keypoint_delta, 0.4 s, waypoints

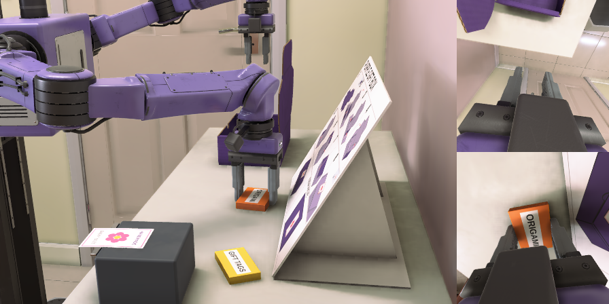R 42 403 1007, 0 100 0, 95 0 -30, 57. L 74 215 1548, 0 100 0, -98 0 20, 37. Base. Camera 1198, -1 30 95, 100 3 0

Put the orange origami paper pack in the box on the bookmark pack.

R500479503504500499495501501 L500500500 B500500500
